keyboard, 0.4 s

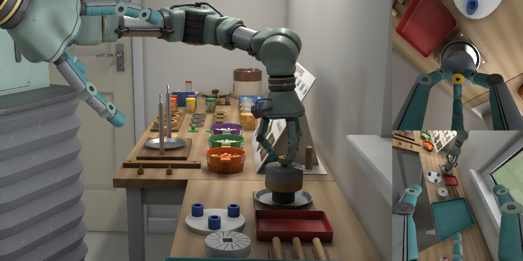R -108 78 719, 61 51 60, 73 -8 -68, 142, tips 0 -82 147, 71 41 147, -71 41 147. L 196 334 1186, 6 100 -4, -96 7 27, 24, tips 0 21 146, 17 -10 147, -17 -10 147. Base. Camera 1277, 0 22 97, 100 1 0

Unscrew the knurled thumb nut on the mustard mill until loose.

L> d1 q3 x18 thumb 0 -10 -3 index -8 5 -5 middle 9 5 -6
